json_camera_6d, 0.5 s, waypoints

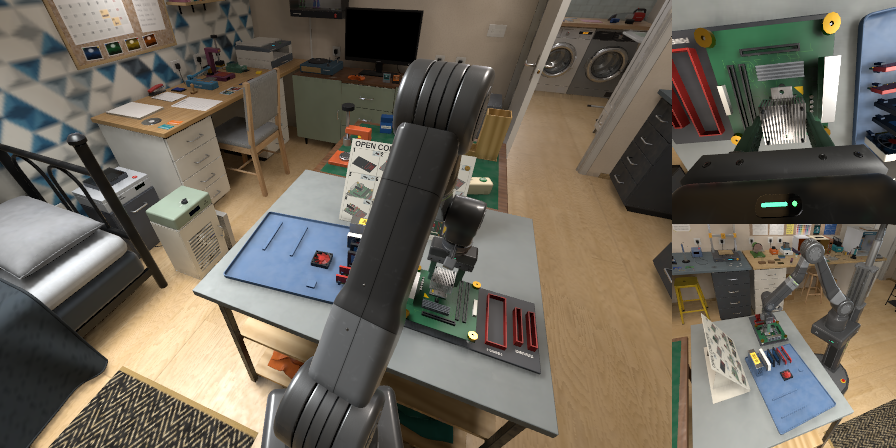R 295 148 834, -1 76 65, -92 -26 29, 57. Base. Camera 744, 0 -76 -65
{"arm": {"position": [0.295, 0.148, 0.834], "rotation": [-0.388, 0.601, -0.699, -0.922, -0.258, 0.290], "gripper": 0.057}, "base": [0.000, 0.000, 0.000]}

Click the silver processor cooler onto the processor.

{"arm": {"position": [0.294, 0.157, 0.841], "rotation": [-0.388, 0.601, -0.699, -0.922, -0.258, 0.290], "gripper": 0.047}, "base": [0.000, 0.000, 0.000]}
